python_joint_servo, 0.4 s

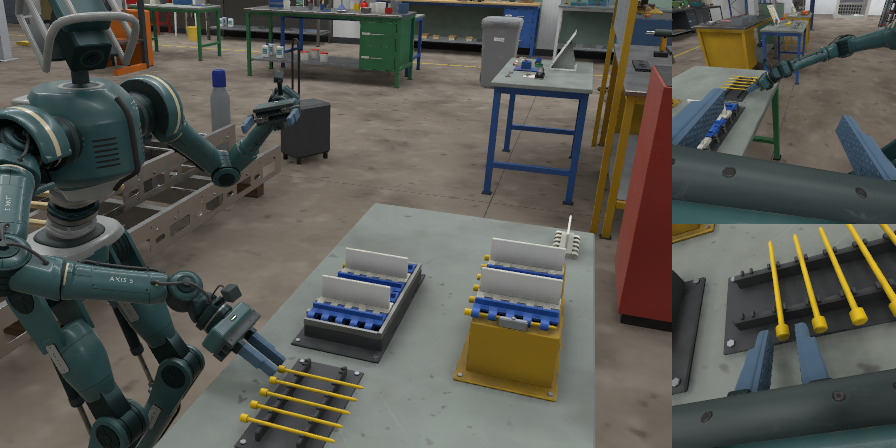R joints 55 52 -73 87 18 -37 -115, 651 -314 35, 85 0 -53, 0 -100 0, 23. L joints 17 41 24 115 -57 88 -51, 374 248 319, 18 -98 -11, -96 -16 -22, 110. Torso joints 407. Base. Camera 1089 -1216 709, -31 87 -37, 94 35 2
right.servo_j([0.952, 0.905, -1.268, 1.512, 0.306, -0.637, -2.007])
right.gripper.move(0.023)
left.servo_j([0.305, 0.708, 0.410, 2.007, -0.987, 1.543, -0.889])
left.gripper.move(0.110)
torso.move(0.407)
base.move(0.000, 0.000, 0.000)

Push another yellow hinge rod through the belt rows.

right.servo_j([0.943, 0.886, -1.269, 1.478, 0.290, -0.617, -2.002])
